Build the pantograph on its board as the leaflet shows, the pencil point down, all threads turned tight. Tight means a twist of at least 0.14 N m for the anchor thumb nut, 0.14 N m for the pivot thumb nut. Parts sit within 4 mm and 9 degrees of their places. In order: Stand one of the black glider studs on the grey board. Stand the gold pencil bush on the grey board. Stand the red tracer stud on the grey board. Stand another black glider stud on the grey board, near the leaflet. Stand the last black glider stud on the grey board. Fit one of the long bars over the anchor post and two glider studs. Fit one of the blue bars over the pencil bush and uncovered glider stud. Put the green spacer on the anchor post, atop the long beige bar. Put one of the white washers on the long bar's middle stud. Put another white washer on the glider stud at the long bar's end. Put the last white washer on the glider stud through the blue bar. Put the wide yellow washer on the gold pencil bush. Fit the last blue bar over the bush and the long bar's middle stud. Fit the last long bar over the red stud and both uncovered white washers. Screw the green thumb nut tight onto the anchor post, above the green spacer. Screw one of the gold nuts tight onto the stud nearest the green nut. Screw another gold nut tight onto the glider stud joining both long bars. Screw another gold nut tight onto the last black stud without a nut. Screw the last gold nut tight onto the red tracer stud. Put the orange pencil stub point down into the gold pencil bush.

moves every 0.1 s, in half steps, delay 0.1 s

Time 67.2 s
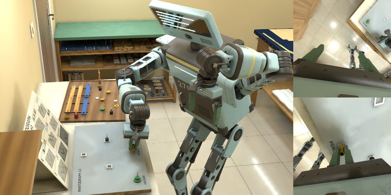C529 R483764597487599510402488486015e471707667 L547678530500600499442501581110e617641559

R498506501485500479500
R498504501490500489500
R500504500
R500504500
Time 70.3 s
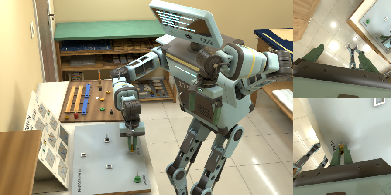C529 R483763598500600499401500487011e466709674 L547678530500600499442501581110e617641559

R499500502502500501514
hold
R500500500
hold
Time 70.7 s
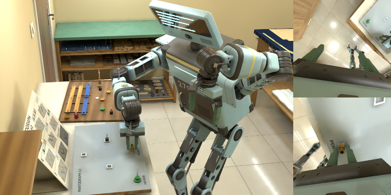C529 R482763598500600499401500487025e466709674 L547678530500600499442501581110e617641559

hold
hold
R500476500
R498452501498500499500
R484434514
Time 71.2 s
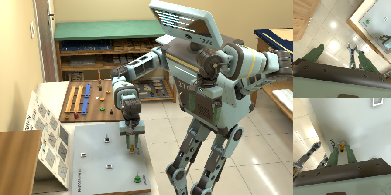C529 R482760598500600499401500487025e466708674 L547678530500600499442501581110e617641559

R466432534500502500503
R442456563500506500500e454474562
R420484584500510500500e445488589
R408500596501514498500e449498598
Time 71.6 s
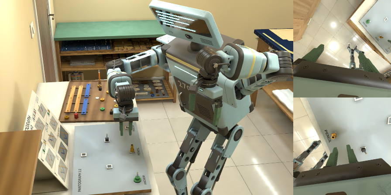C529 R473749608500600499401500490028e459702682 L547678530500600499442501581110e617641559

R408500596501518498500e459504599
R411500594500522500500e468502597
R411502594502524501500
R409500594502528501500
